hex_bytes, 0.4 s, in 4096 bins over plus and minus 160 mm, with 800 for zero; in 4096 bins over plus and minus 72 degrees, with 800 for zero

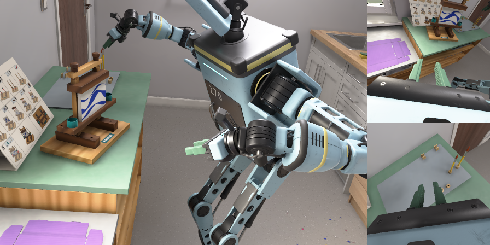R -350 531 1860, -61 75 26, 38 -1 92, 24. L 72 517 871, -72 49 49, 57 0 82, 32. Base. Camera 765, 4 45 89, 100 -8 0

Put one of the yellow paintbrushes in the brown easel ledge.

8F1B88AD17B583284CC8E800800800800800800B5E800800800
